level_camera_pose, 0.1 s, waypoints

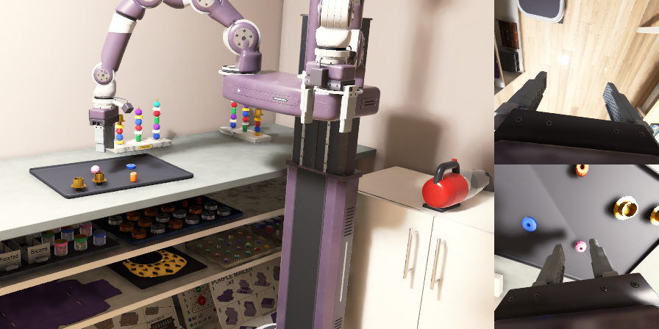R -414 439 1730, 0 100 1, -27 1 -96, 42. L 179 226 1199, 0 100 0, 69 0 -72, 94. Base. Camera 534, 1 26 96, 100 -5 0
R396610682500600501473501404042 L545556550500600500569500428094 B500500500

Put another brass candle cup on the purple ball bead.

R399615662501600500516500401043
